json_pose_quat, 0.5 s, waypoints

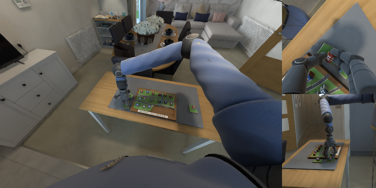R 620 125 45, 0 0 -100, 88 48 0, 11, tips 0 -17 175, 15 13 176, -15 20 178. Base. Camera 135 -4 765, 63 -1 -77, -2 -100 0
{"arm": {"position": [0.620, 0.125, 0.045], "rotation": [0.003, -0.511, -0.860, -0.001], "gripper": 0.011, "thumb": [0.000, -0.017, 0.175], "index": [0.015, 0.013, 0.176], "middle": [-0.015, 0.020, 0.178]}, "base": [0.000, 0.000, 0.000]}

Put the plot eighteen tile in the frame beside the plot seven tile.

{"arm": {"position": [0.620, 0.125, 0.090], "gripper": 0.000, "thumb": [0.000, -0.014, 0.174], "index": [0.015, 0.014, 0.176], "middle": [-0.015, 0.013, 0.176]}}
